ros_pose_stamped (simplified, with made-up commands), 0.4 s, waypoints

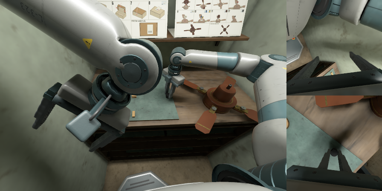R 570 -273 58, -1 0 -100, -94 -35 1, 30. L 276 147 290, 2 71 -70, 30 67 68, 128. Base. Camera 134 -17 554, 67 -13 -73, -19 -98 0
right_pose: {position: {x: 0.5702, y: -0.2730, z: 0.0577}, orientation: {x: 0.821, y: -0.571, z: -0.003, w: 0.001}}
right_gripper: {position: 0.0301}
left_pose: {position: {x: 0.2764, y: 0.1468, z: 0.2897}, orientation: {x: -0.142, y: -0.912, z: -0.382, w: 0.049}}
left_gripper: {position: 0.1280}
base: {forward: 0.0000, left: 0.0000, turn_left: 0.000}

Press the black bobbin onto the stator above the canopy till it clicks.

right_pose: {position: {x: 0.5599, y: -0.3022, z: 0.1344}, orientation: {x: 0.839, y: -0.545, z: -0.001, w: 0.004}}
right_gripper: {position: 0.0007}
left_pose: {position: {x: 0.2762, y: 0.1466, z: 0.2897}, orientation: {x: -0.142, y: -0.912, z: -0.383, w: 0.049}}
base: {forward: -0.0001, left: 0.0001, turn_left: 0.000}
